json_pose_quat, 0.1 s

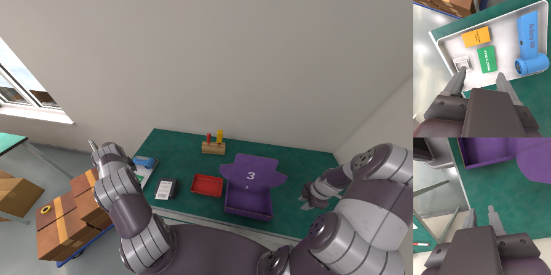R 355 -379 232, 1 -1 -100, 100 -1 1, 30. L 390 605 112, 2 9 -100, 88 -47 -2, 71. Base. Head 12 44. Camera 23 18 903, 70 14 -70, 20 -98 0
{"right": {"position": [0.355, -0.379, 0.232], "rotation": [0.005, 0.711, 0.703, -0.001], "gripper": 0.030}, "left": {"position": [0.390, 0.605, 0.112], "rotation": [0.035, -0.856, -0.515, -0.034], "gripper": 0.071}, "base": [0.000, 0.000, 0.000], "head": [0.202, 0.771]}

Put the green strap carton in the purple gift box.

{"right": {"rotation": [0.004, 0.711, 0.703, 0.000]}, "left": {"position": [0.402, 0.603, 0.089], "rotation": [0.043, -0.768, -0.637, -0.050]}, "head": [0.203, 0.771]}
